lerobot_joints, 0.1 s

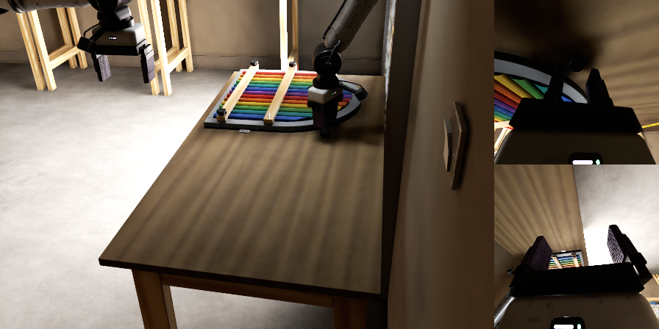R joints 65 7 -85 92 65 -92 84, 443 74 298, 0 0 -100, 0 -100 0, 94. L joints 16 78 -98 107 15 -30 -40, 100 463 50, 0 0 -100, 88 -47 0, 37. Torso joints 619. Base. Camera 1387 594 669, -83 -23 -50, -24 97 -6
{"right_j1.pos": 64.9, "right_j2.pos": 6.8, "right_j3.pos": -85.4, "right_j4.pos": 92.5, "right_j5.pos": 65.2, "right_j6.pos": -92.3, "right_j7.pos": 84.2, "right_grip.pos": 100, "left_j1.pos": 15.6, "left_j2.pos": 77.8, "left_j3.pos": -98.3, "left_j4.pos": 106.9, "left_j5.pos": 15.4, "left_j6.pos": -29.5, "left_j7.pos": -39.7, "left_grip.pos": 40, "t1.pos": 619.5, "forward.pos": 0.0, "left.pos": 0.0, "turn_left.pos": 0.0}

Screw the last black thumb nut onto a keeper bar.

{"right_j1.pos": 64.9, "right_j2.pos": 6.8, "right_j3.pos": -85.4, "right_j4.pos": 92.5, "right_j5.pos": 65.2, "right_j6.pos": -92.3, "right_j7.pos": 84.2, "right_grip.pos": 100, "left_j1.pos": 14.5, "left_j2.pos": 74.6, "left_j3.pos": -98.0, "left_j4.pos": 102.4, "left_j5.pos": 14.5, "left_j6.pos": -28.2, "left_j7.pos": -38.7, "left_grip.pos": 40, "t1.pos": 619.5, "forward.pos": 0.0, "left.pos": 0.0, "turn_left.pos": 0.0}
